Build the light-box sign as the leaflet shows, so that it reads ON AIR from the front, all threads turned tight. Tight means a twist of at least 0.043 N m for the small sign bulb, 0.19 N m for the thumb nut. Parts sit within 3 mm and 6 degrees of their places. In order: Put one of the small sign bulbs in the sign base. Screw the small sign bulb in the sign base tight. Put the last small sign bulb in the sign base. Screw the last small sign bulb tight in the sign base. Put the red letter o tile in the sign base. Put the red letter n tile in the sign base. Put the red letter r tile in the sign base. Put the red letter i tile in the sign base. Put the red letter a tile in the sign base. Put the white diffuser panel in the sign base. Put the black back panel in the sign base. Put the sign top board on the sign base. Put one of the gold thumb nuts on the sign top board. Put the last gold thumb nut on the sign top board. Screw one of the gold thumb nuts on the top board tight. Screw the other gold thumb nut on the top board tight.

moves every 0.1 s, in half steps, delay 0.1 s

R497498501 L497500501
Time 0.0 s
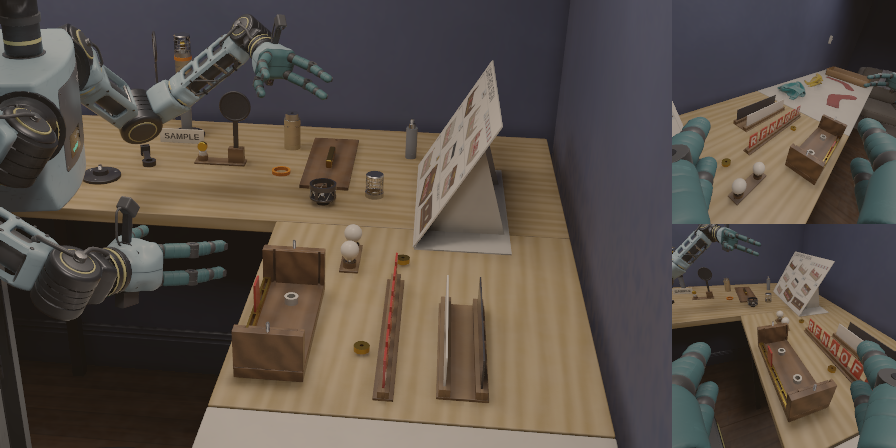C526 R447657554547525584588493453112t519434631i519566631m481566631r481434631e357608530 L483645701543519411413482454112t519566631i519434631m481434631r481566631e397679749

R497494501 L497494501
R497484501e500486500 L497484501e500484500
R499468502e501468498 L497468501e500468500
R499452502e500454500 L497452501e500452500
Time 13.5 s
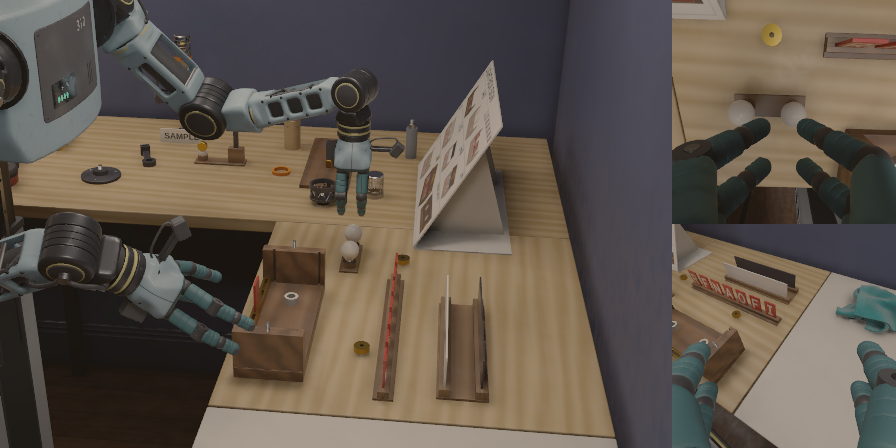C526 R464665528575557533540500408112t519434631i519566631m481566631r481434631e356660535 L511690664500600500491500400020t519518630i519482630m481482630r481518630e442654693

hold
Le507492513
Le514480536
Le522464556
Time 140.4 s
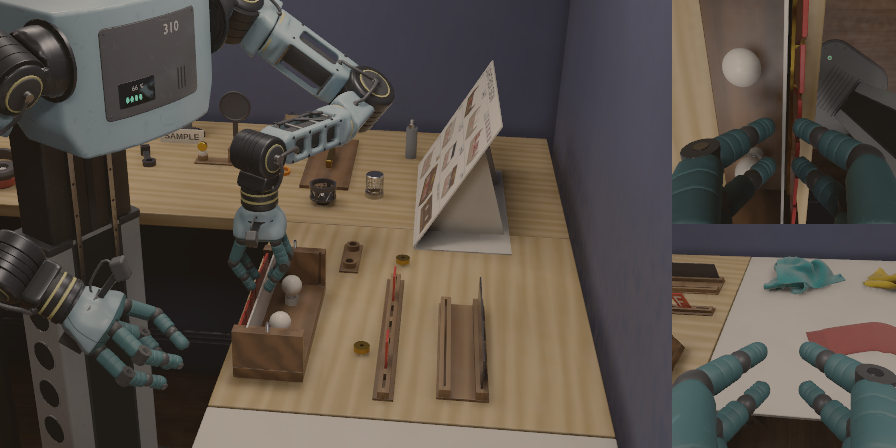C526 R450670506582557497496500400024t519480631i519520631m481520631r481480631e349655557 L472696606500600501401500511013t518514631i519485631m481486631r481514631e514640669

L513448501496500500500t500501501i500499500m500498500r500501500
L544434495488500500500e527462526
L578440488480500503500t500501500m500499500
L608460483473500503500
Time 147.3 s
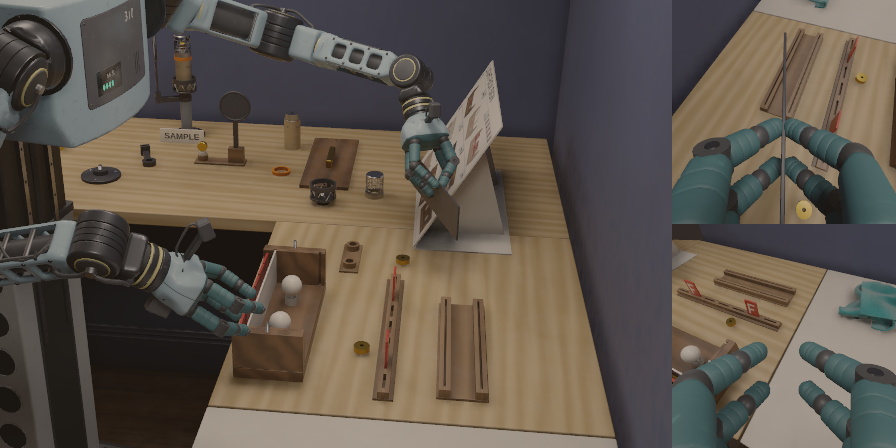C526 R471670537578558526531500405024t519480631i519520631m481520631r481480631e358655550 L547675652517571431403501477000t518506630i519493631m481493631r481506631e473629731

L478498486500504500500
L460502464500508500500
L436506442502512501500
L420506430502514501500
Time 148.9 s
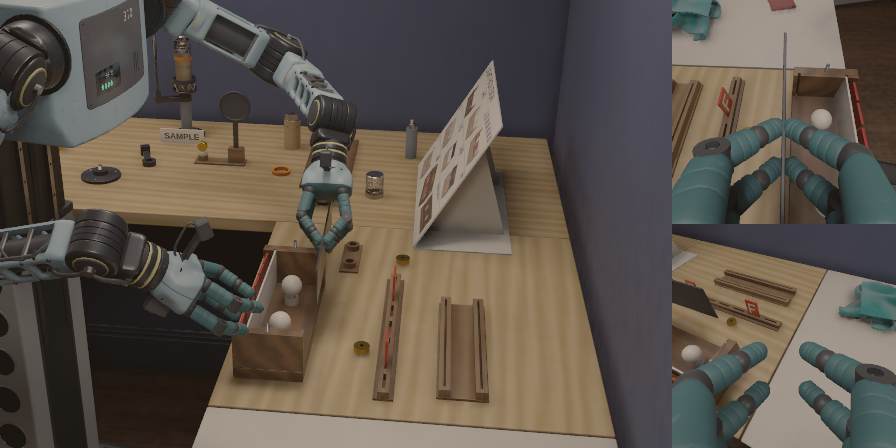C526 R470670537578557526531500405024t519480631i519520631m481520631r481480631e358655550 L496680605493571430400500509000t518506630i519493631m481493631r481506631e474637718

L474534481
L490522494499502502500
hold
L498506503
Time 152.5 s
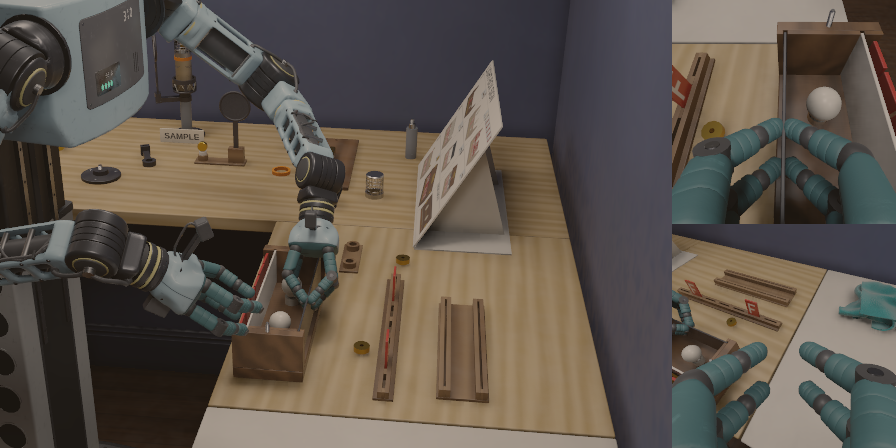C526 R470670537578557526531500405024t519480631i519520631m481520631r481480631e358655550 L492703601493571430401501511000t518507630i519493631m481493631r481506631e470646710

Lt500501500i500499500m500499500r500501500
Lt500503500i500497500m500497500r500503500
Lt500505500i500495500m500495500r500505500
Lt500506500i500495500m500494500r500507499
Lm500496500
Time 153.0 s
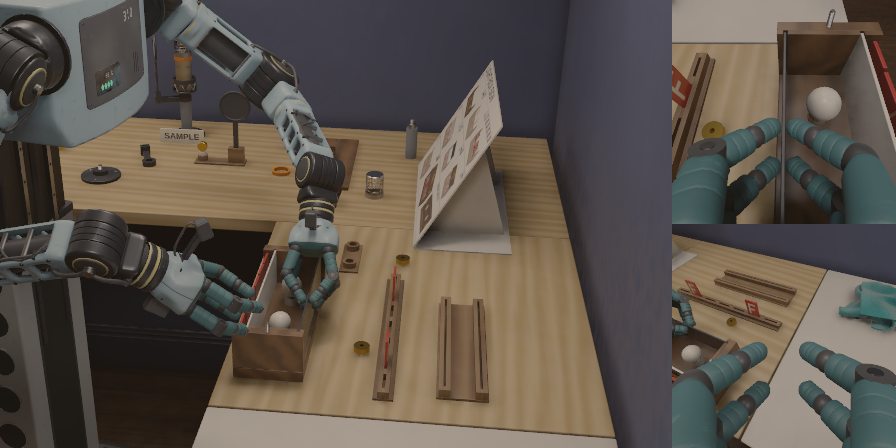C526 R470670537578557526531500405024t519480631i519520631m481520631r481480631e358655550 L492703601493571430401501511005t518511630i519489631m481489631r481510632e470646710

Lt500502501r500503500
Lr500501500
hold
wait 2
Le480524495
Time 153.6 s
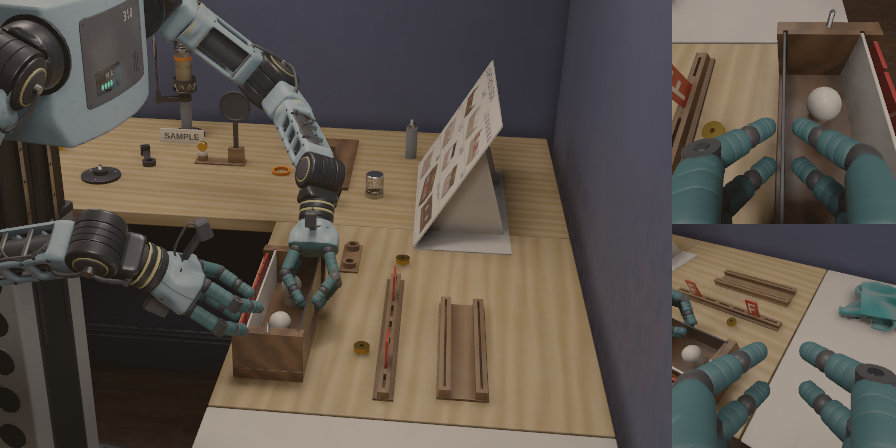C526 R470670537578557526531500405024t519480631i519520631m481520631r481480631e358655550 L492703601493571430401501511012t518514631i519486631m481486631r481514631e470646710

L497498501e455548491
Le434566483
Le425568474
L500500504500500500500e419566464
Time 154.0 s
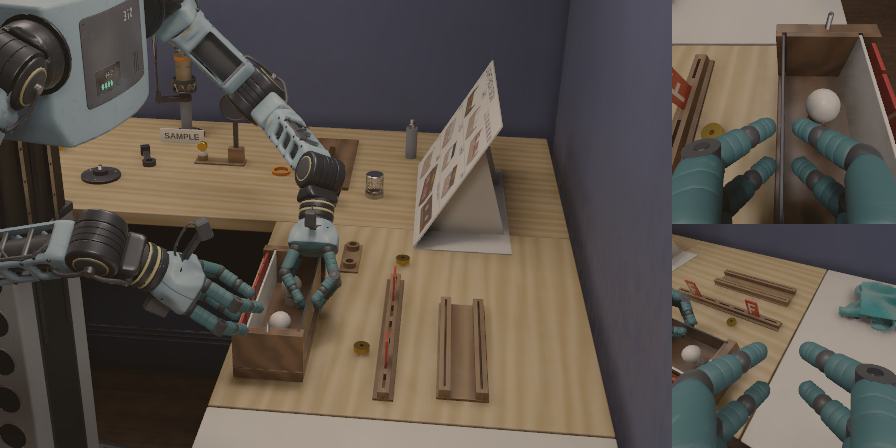C526 R470670537578557526531500405024t519480631i519520631m481520631r481480631e358655550 L492703601492571430401501512012t518514631i519486631m481486631r481514631e464652708

Le416560453
Le413554442
Le414544433
Le418534429
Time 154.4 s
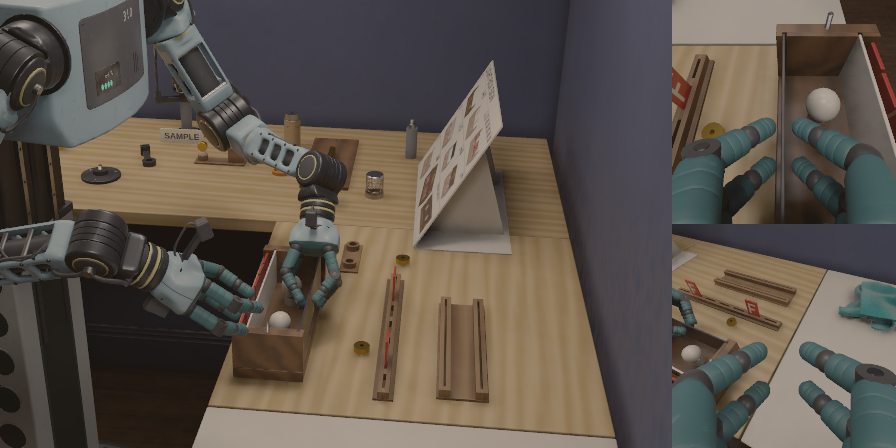C526 R470670537578557526531500405024t519480631i519520631m481520631r481480631e358655550 L492703601492571430401501512012t518514631i519486631m481486631r481514631e450663701

L496502503e441520446
Le469508469
hold
hold
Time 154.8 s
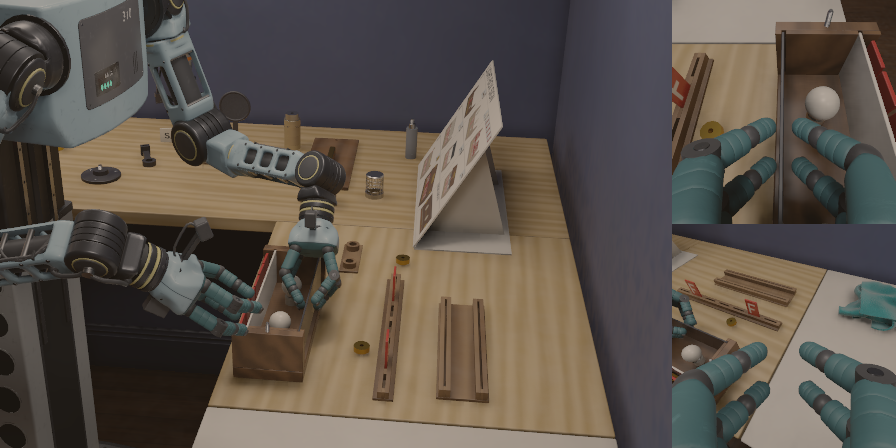C526 R470670537578557526531500405024t519480631i519520631m481520631r481480631e358655550 L492703601492571430401501512012t518514631i519486631m481486631r481514631e439667692

hold
hold
L499470502
L500438504t500506500i500494500m500494500r500505500
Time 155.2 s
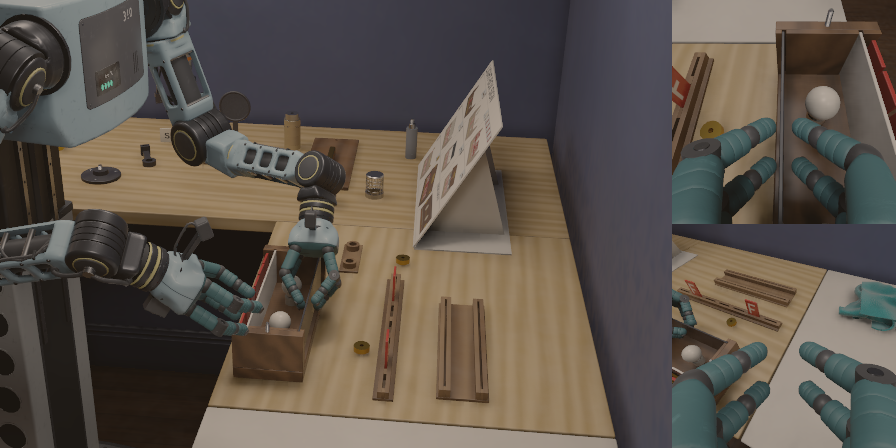C526 R470670537578557526531500405024t519480631i519520631m481520631r481480631e358655550 L492703601492571430401501512012t518514631i519486631m481486631r481514631e439667691

L502408522501500498500t500507500i500493500m500493500r500507500
L502398545503500499500r500506500
L503418580507500499500
L505450610510500499500
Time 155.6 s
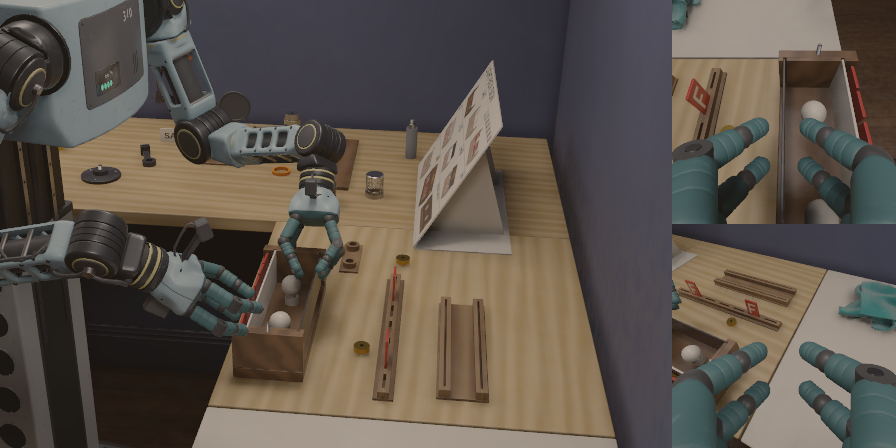C526 R470670537578557526531500405024t519480631i519520631m481520631r481480631e358655550 L492688605493572431401501511024t518520631i519480631m481480631r481520631e441667693

L506478632512500500500
L509492640513502501500
L508496642513502501500
L508498642514502499500
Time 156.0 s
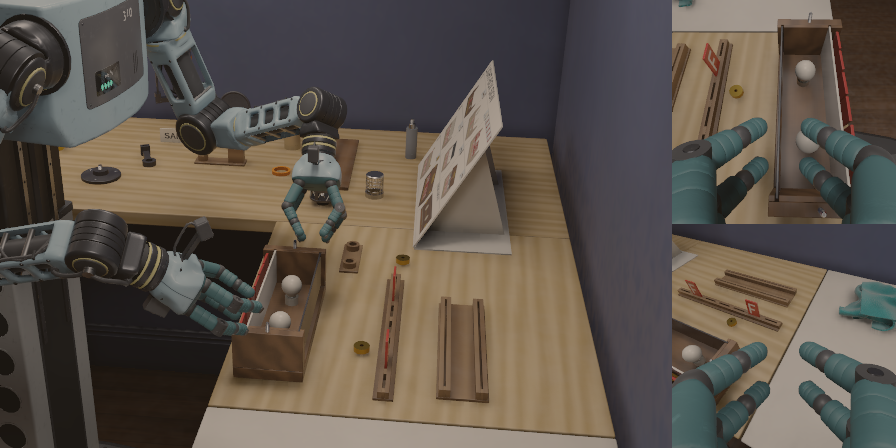C526 R470670537578557526531500405024t519480631i519520631m481520631r481480631e358655550 L493684628494577436401501511025t518521631i519479631m481479631r481521631e440667705

L508500642514500499500e479486578
L508500642514500499500e480484573
L508500642513500501500e478480572
L508498642514502499500e479476571
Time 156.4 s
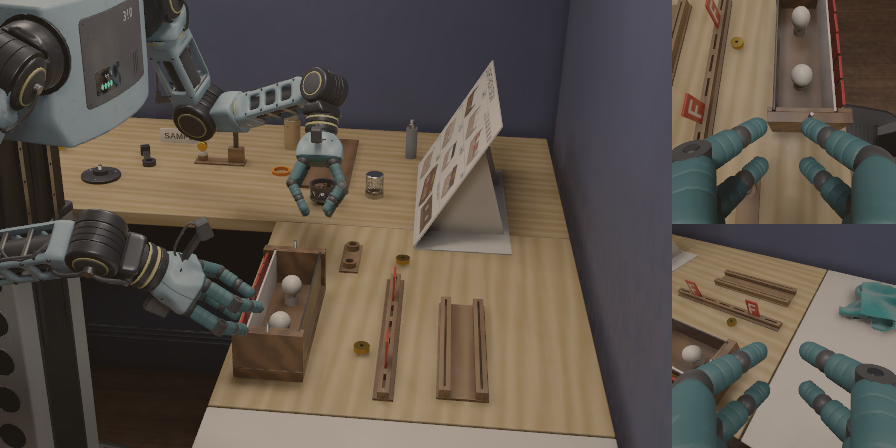C526 R470670537578557526531500405024t519480631i519520631m481520631r481480631e358655550 L494684652494581442401501511025t518521631i519479631m481479631r481521631e436665719

L508498642514502499500
L508500642514500499500
L508500642514500499500e482452582
L508500642514500499500e480448581
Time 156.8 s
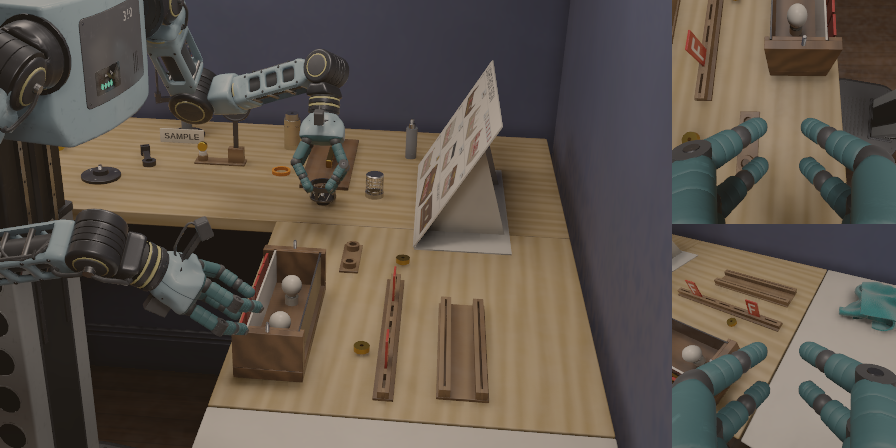C526 R470670537578557526531500405024t519480631i519520631m481520631r481480631e358655550 L496684676495586449401501511025t518521631i519479631m481479631r481521631e432661731

L508498642514500499500
L508498642514500499500
L508498642514500499500e483446559
L508498642514500499500e485446556
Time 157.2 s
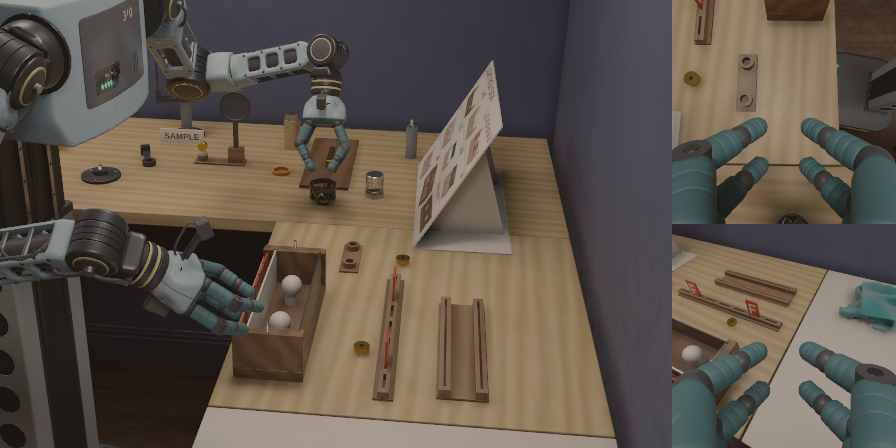C526 R470670537578557526531500405024t519480631i519520631m481520631r481480631e358655550 L497684701495589456401500511025t518521631i519479631m481479631r481521631e428653743

L508498642514500499500
L508498642514500499500
L508500642514500499500
L509500640515500497500
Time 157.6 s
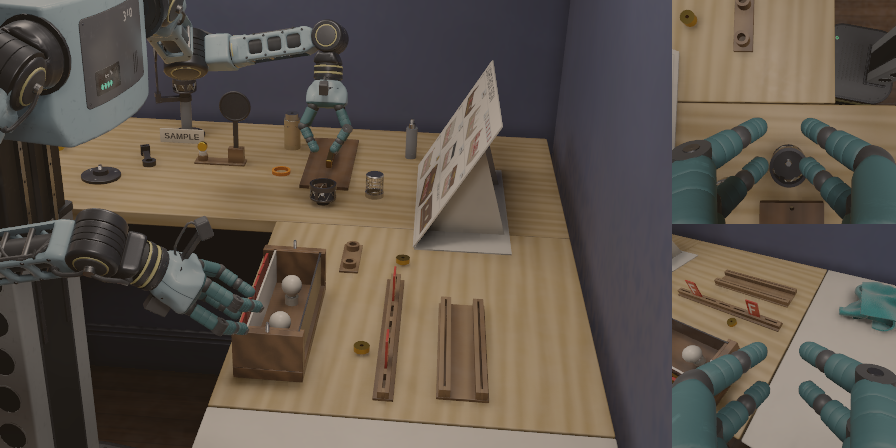C526 R470670537578557526531500405024t519480631i519520631m481520631r481480631e358655550 L498684725496593462401500511025t518521631i519479631m481479631r481521631e425645751

L508500642515500497500
L508498642515500497500
L508498642514500499500
L506498641514500499500
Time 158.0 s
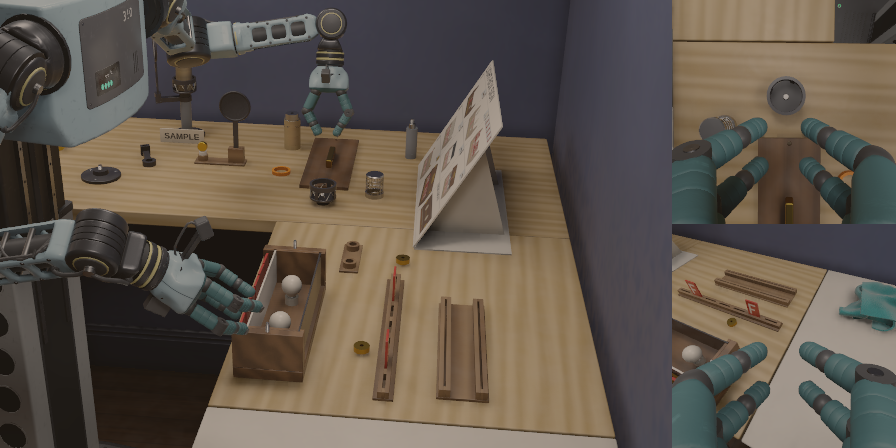C526 R470670537578557526531500405024t519480631i519520631m481520631r481480631e358655550 L499684750497595470401501511025t518521631i519479631m481479631r481521631e425640755

L508498642514500499500
L507502639517500498500
L507512635517500498500
L507530623515500497500
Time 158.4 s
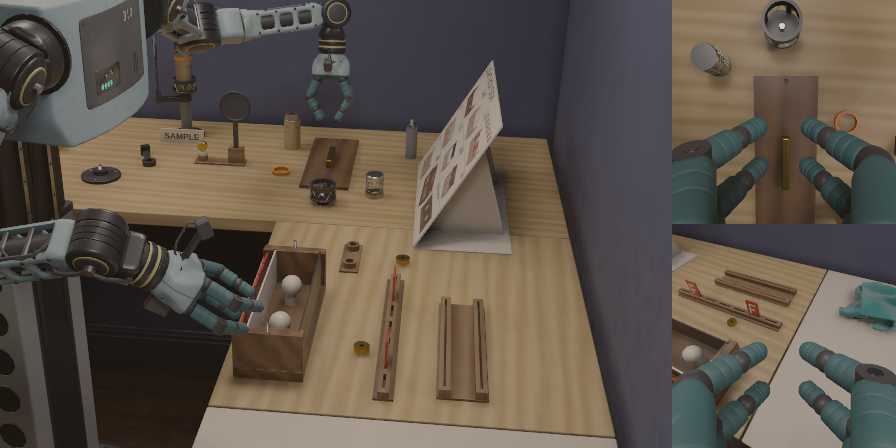C526 R470670537578557526531500405024t519480631i519520631m481520631r481480631e358655550 L501685774497597477401500511025t518521631i519479631m481479631r481521631e430633758

L503566589
L499598550
L498604520
L497590505
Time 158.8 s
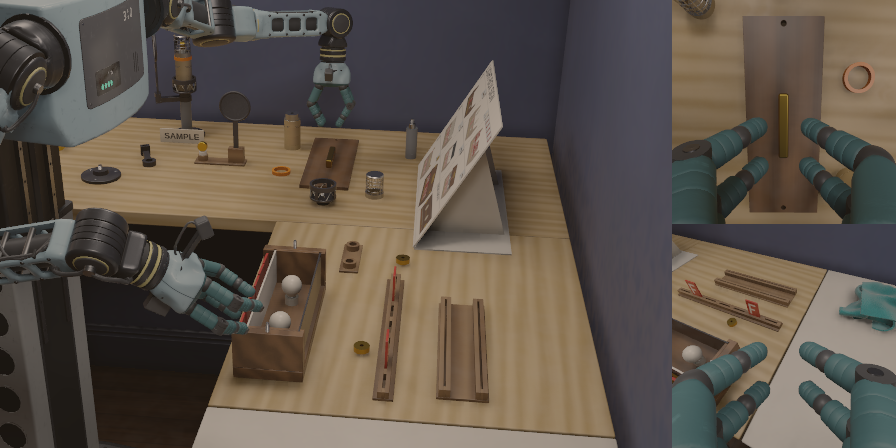C526 R470670537578557526531500405024t519480631i519520631m481520631r481480631e358655550 L501696788498598481401500511025t518521631i519479631m481479631r481521631e439630757

L497556501
hold
L498506499503500499500
hold
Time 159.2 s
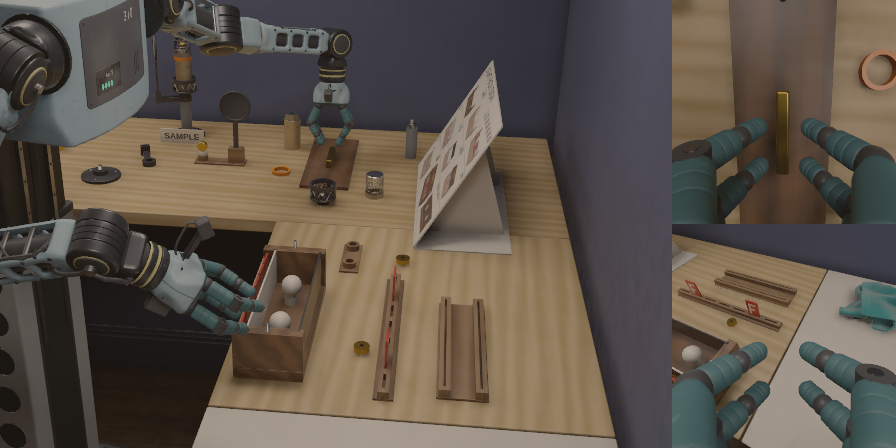C526 R471670537578558526531500405024t519480631i519520631m481520631r481480631e358655550 L501706788498598482401500512025t518521631i519479631m481479631r481521631e443633754

L498500499
hold
hold
L498514499
L501530498
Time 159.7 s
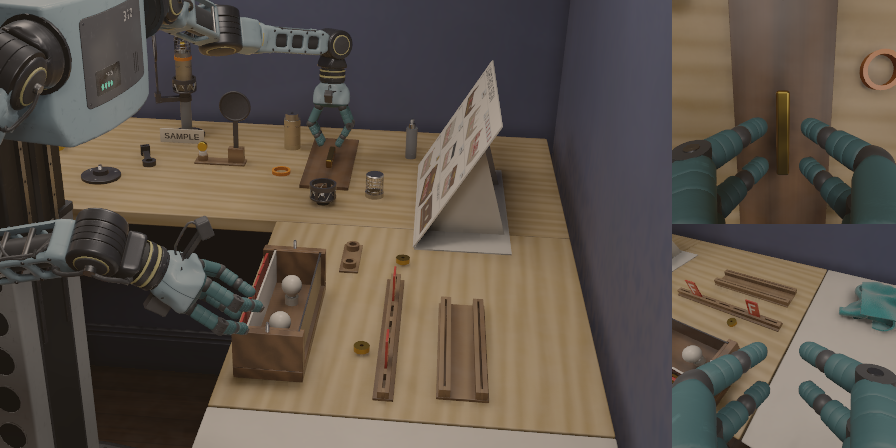C526 R470670537578558526531500405024t519480631i519520631m481520631r481480631e358655550 L501706788498598483401500511025t518521631i519479631m481479631r481521631e442633754

L501542498
L501544498t500494500i500505500m500505500r500495500
L498532499
L497520498t500494500i500505500m500505500r500495500
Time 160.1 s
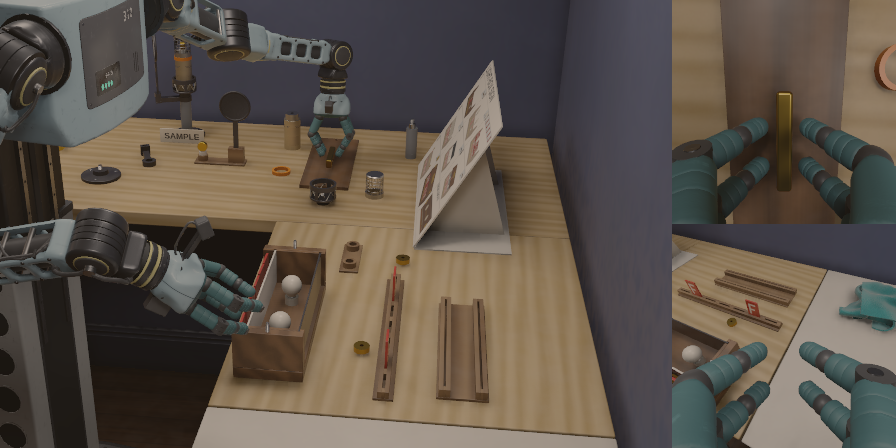C526 R471670537578558525531500405024t519480631i519520631m481520631r481480631e358655550 L502713788498598482401500511021t518518631i519481631m481481631r481519631e447635751

Lt500494500i500505500m500505500r500495500
Lt500494500i500505500m500505500r500495500
Lt500494500i500505500m500505500r500495500
L500500500t500500499i500500499m500500499r500495500
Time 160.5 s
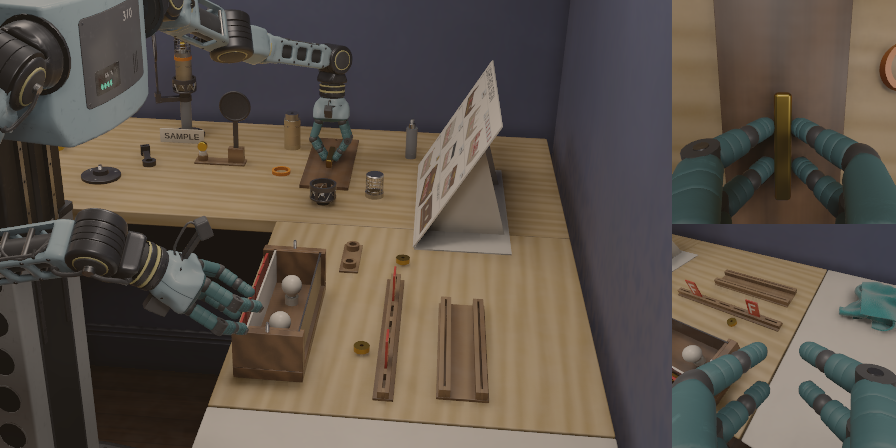C526 R470670537578557526531500405024t519480631i519520631m481520631r481480631e358655550 L501715788498598483401500511011t518512632i519485631m481485631r481514631e448635750

Lt500497498i500503499m500502499r500498499
Lt500487494i500517493m500517493r500484493
Lt500478489i500530484m500530484r500471484
L500484500t500473485i500538475m500537476r500464476
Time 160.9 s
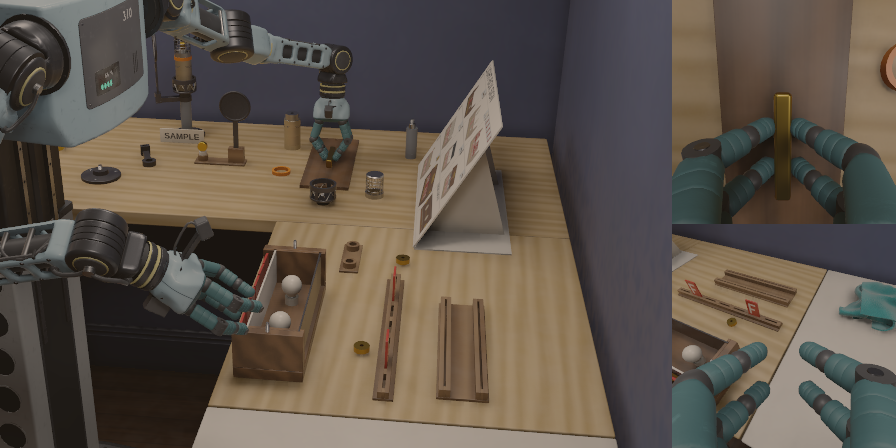C526 R470670537578557526531500405024t519480631i519520631m481520631r481480631e358655550 L502715788498598483401500512009t518511631i519486631m481487631r481512631e449635750

L497456501
L497418501500498500500
L497386498
L496362495e451452543
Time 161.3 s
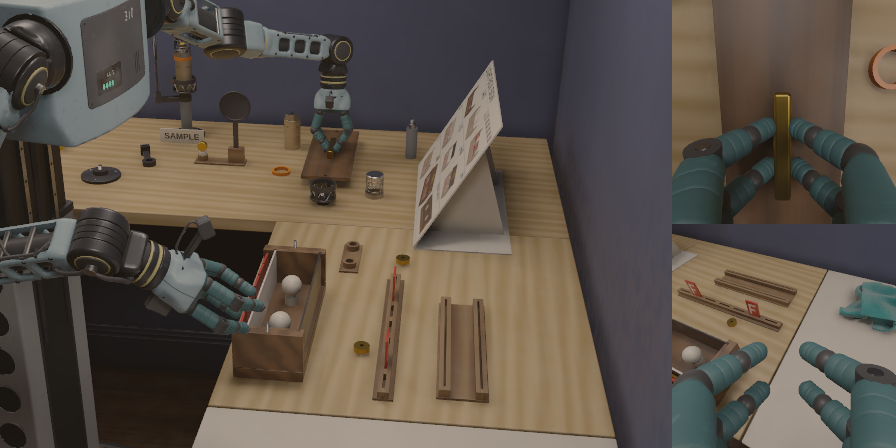C526 R471670537578558525531500405024t519480631i519520631m481520631r481480631e358655550 L502707789498598483401500511007t518510631i519487631m481487631r481511631e444634753

L496354491e458448538
L495370468
L491404431497502501500
L485440395
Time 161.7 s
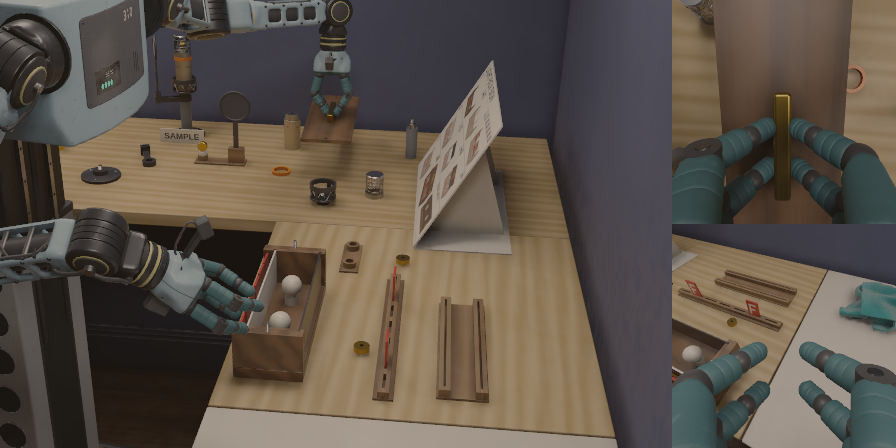C526 R470670537578557526531500405024t519480631i519520631m481520631r481480631e358655550 L502685786498599483401500511007t518510631i519487631m481487631r481511631e436627759

L479468374
L478484364
L477492361
L478496359498500499500
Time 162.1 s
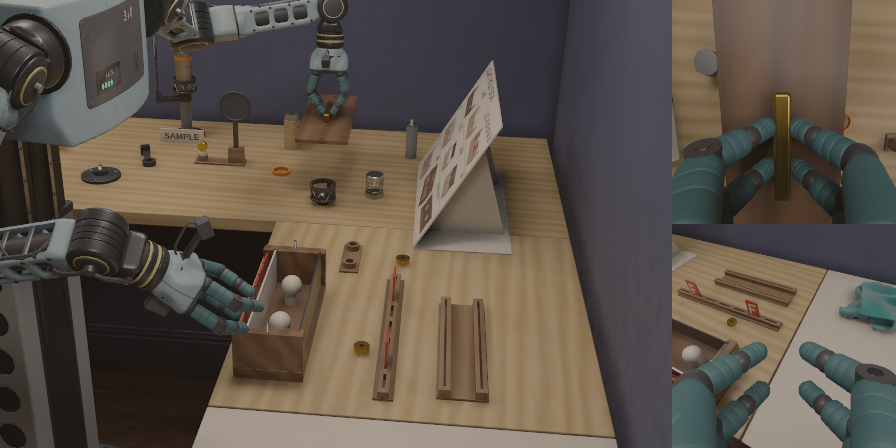C526 R470670537578558525531500405024t519480631i519520631m481520631r481480631e358655550 L499680765498599483401500511007t518510631i519487631m481487631r481511631e427632758

L479496358e478514494
L479496358e486496504
L477496357e498494503
L477498357e507500499
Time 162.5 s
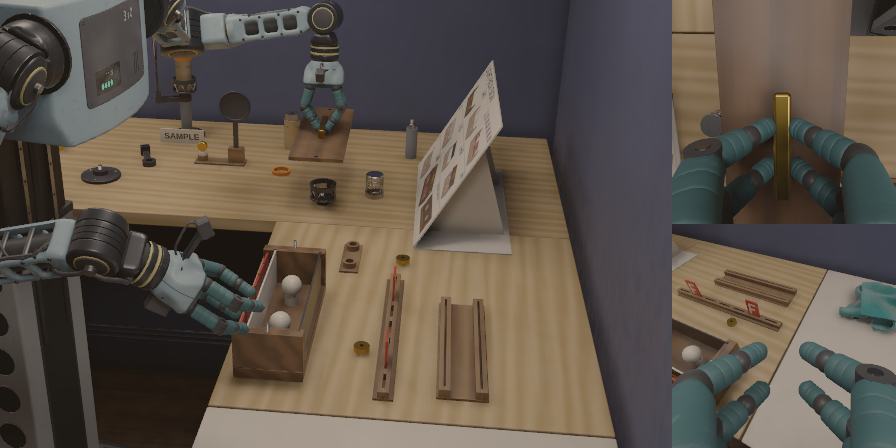C526 R471670537578558525531500405024t519480631i519520631m481520631r481480631e358655550 L496680740498599484401500511007t518510631i519487631m481487631r481511631e422636757

L479496358
L479496358
L479496358
L479496358
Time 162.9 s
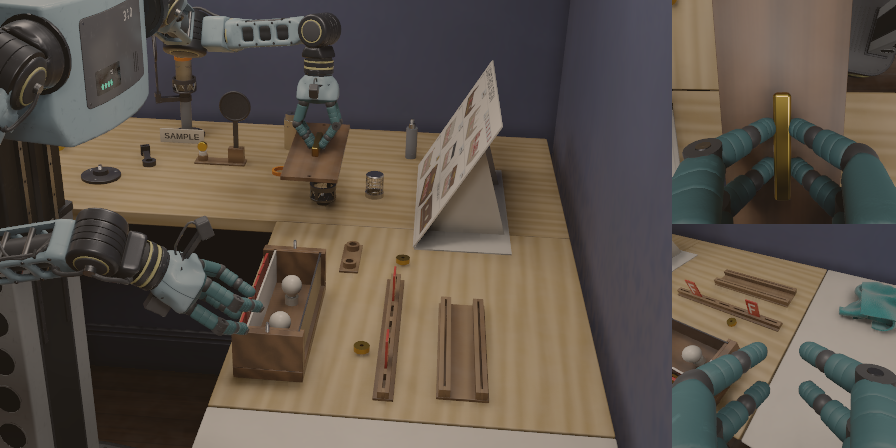C526 R470670537578558525531500405024t519480631i519520631m481520631r481480631e358655550 L493680716498599484401500511007t518510631i519487631m481487631r481511631e425636757

L480496360
L480494360497502501500
L480494360e575540448
L481494359
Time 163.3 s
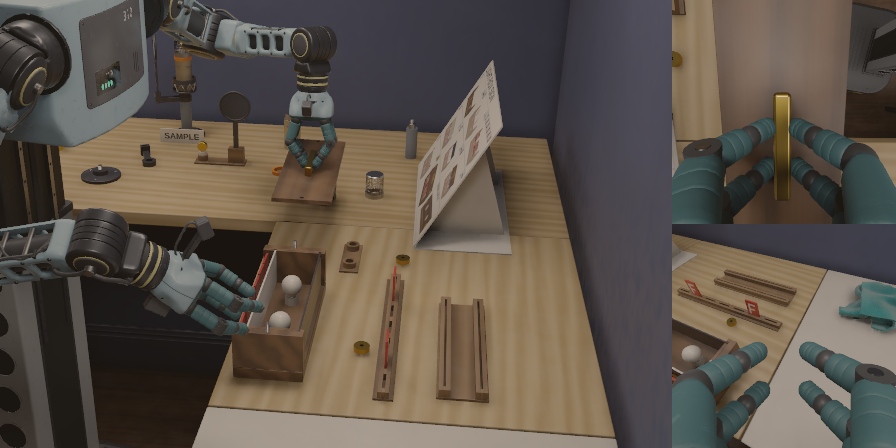C526 R471670537578558525531500405024t519480631i519520631m481520631r481480631e358655550 L491680692497599484401499512007t518510631i519487631m481487631r481511631e436635755

L480494356
L480494356e570558404
L480494356e571540402
L481494359e574522401
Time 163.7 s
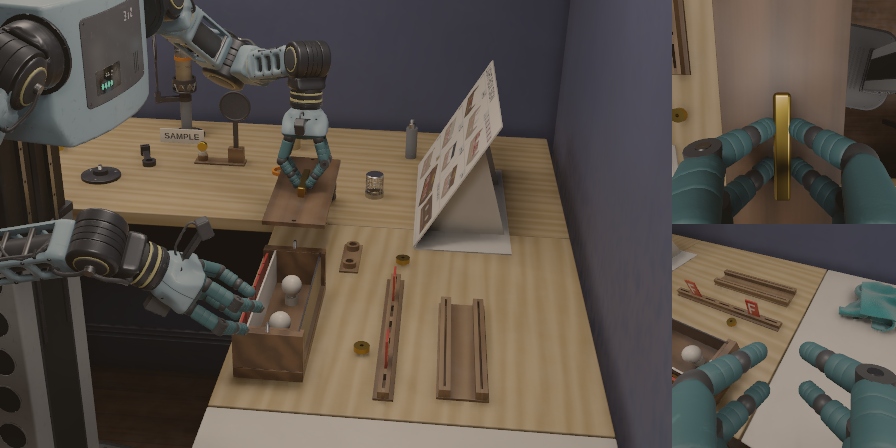C526 R470670537578558525531500405024t519480631i519520631m481520631r481480631e358655550 L488680667497599483401499512007t518510631i519487631m481487631r481511631e449646741

L481496359e568516396
L480496360e567506393
L480494360e556506384
L480494360t500476486i500537474e543506378
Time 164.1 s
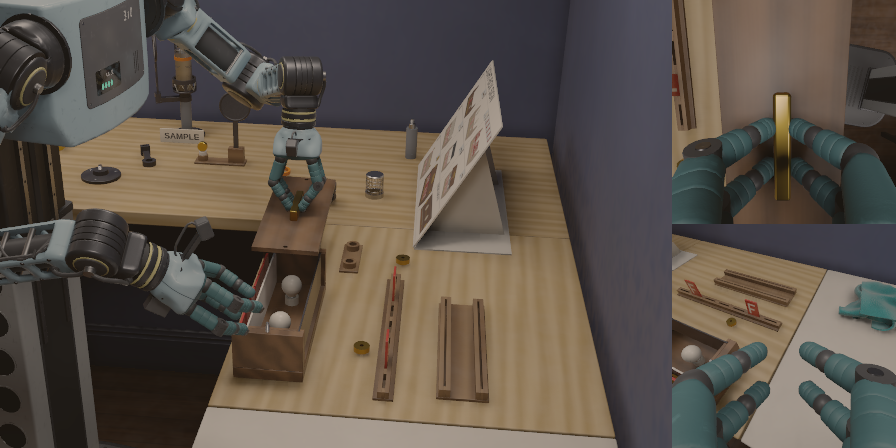C526 R470670537578558525531500405024t519480631i519520631m481520631r481480631e358655550 L485680643497599484401499512007t518510631i519487631m481487631r481511631e461650723

L481494359e528504371
L480496360e518500370
L480498360e511492371
L481512382
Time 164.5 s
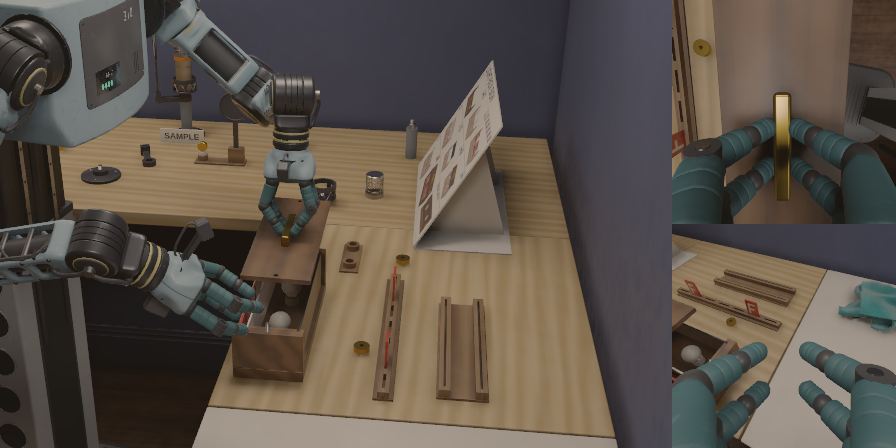C526 R470670537578558525531500405024t519480631i519520631m481520631r481480631e358655550 L482680619497599484401499512007t518510631i519487631m481487631r481511631e467650701

L486534419
L492542457
L497534485
L499518497
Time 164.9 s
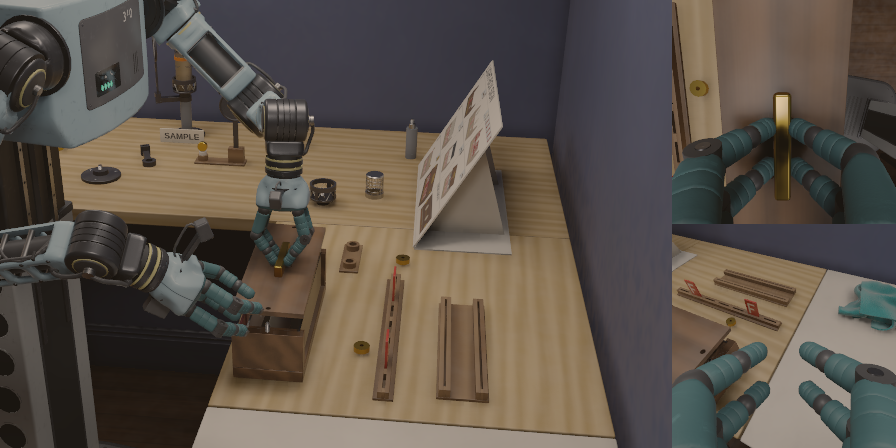C526 R470670536578557526531500405024t519480631i519520631m481520631r481480631e358655550 L481686605497599484401499512007t518510631i519487631m481487631r481511631e467650687

hold
L499502502
hold
hold
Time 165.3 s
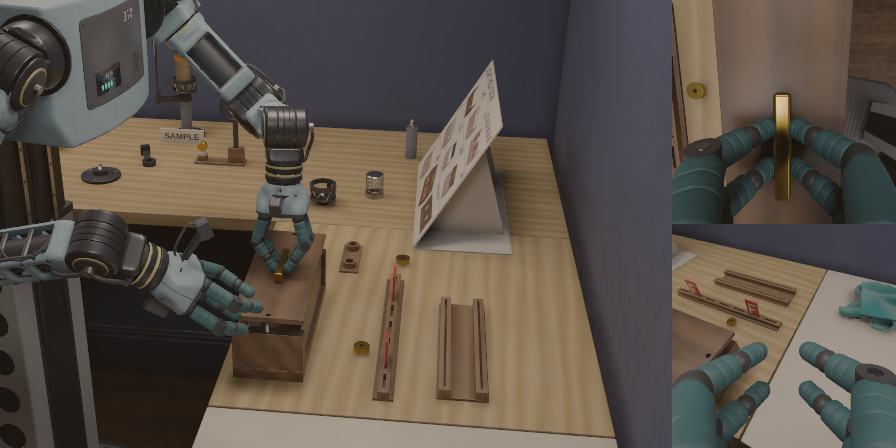C526 R470670537578557526531500405024t519480631i519520631m481520631r481480631e358655550 L481688604497598483401500512007t518510631i519487631m481487631r481511631e466651687

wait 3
L498496503499502497500
hold
L497500505499502497500
L498504503
